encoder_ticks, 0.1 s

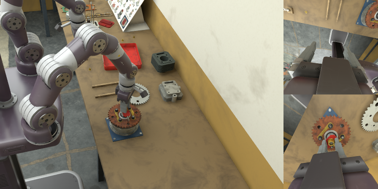R joints -22 30 22 97 0 32 -120, 428 -43 141, 0 0 -100, 62 79 -1, 28. L joints 8 -15 14 132 0 49 -8, 279 220 307, 1 0 -100, 0 -100 0, 94. Torso joints 794. Base. Camera 87 -997 1199, 29 66 -69, 94 -32 9
1802,2386,2293,3151,2045,2413,684,28,2137,1876,2206,3544,2045,2608,1960,94,794,0,0,2048

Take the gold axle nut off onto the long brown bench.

1803,2384,2294,3153,2049,2408,696,28,2136,1876,2206,3545,2045,2608,1961,94,794,0,0,2048
